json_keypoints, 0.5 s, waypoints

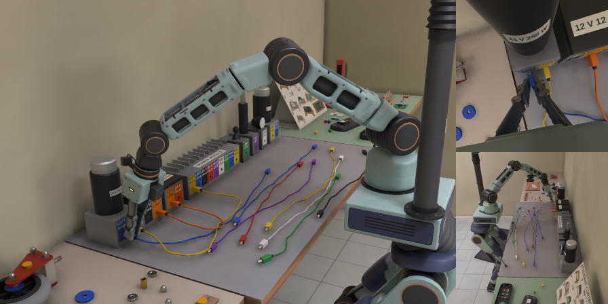R 586 399 55, 34 1 -94, 1 -100 0, 12. Base. Camera -226 1261 661, 48 -81 -33, -86 -50 -3
{"arm": {"points": [545.5, 397.9, 167.7, 586.1, 415.0, 54.9, 586.5, 382.8, 54.8]}, "base": [0.0, 0.0, 0.000]}

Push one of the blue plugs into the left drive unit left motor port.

{"arm": {"points": [553.0, 398.0, 168.0, 594.5, 409.3, 55.5, 594.7, 389.3, 55.3]}}
